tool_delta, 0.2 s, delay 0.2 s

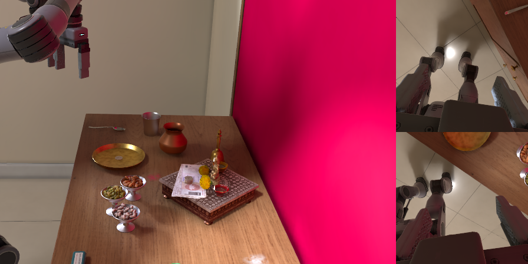R -326 431 1293, 0 100 0, 79 0 -62, 94. L -501 504 1593, 0 100 0, 79 0 -62, 94. Camera 756, 3 42 91, 100 -7 0

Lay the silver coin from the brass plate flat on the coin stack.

R500500509 L500500509
